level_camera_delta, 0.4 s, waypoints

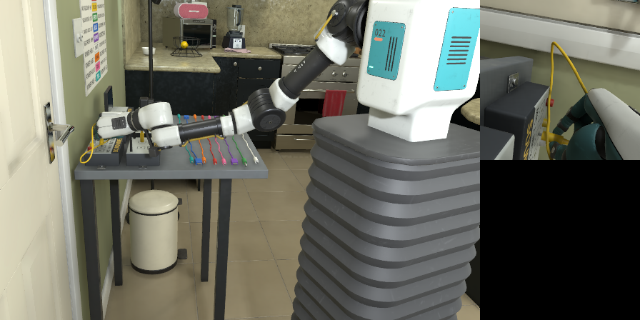R -402 417 1276, -55 49 68, -81 -10 -58, 1, tips 14 35 124, 16 57 126, 7 45 63, -10 43 56, -22 42 51. Base. Camera 1338, 2 34 94, 100 -6 0

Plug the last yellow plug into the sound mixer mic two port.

R500501500500500500508t501495501i500507500m499499506r500498505l501498504 B500500500
